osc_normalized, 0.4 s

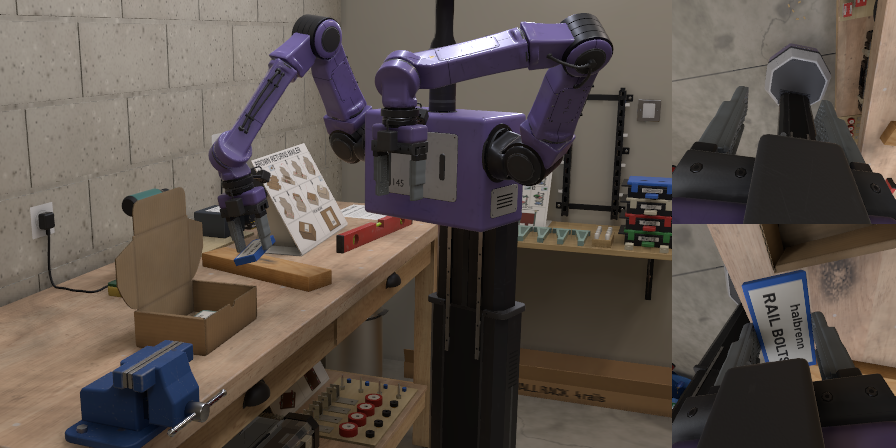R 425 -229 1040, -16 14 -98, 32 -93 -18, 55. L 418 170 1205, 0 0 -100, 0 -100 0, 70. Base. Camera 1639 1136 1487, -72 -66 -22, -68 74 0

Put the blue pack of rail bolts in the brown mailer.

[0.610, 0.086, -0.046, -0.098, -0.265, 0.039, 0.05, 0.000, 0.000, 0.000, 0.000, 0.000, 0.000, -0.49, 0.000, 0.000, 0.000]
